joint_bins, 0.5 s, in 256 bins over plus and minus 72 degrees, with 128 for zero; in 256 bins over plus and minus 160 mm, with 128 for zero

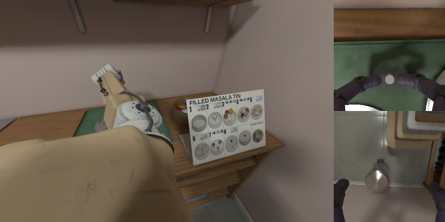R joints 116 34 -91 137 -84 23 104, 273 -212 125, 0 0 -100, 0 100 0, 126, tips 0 -74 146, 0 74 147. L joints 68 112 -129 39 -31 39 -131, -112 861 13, -1 28 -96, 100 4 0, 21, tips 0 19 130, 0 -19 130. Torso joints 475. Base. Head 75 35. Camera 44 88 501, 22 78 -58, 96 -27 0

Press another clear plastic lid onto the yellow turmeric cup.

128 128 128 128 128 128 128 255 128 128 128 128 128 128 129 128 126 128 129 128 128 16 128 124 127 128 132 126 128 128 128 128 128 128
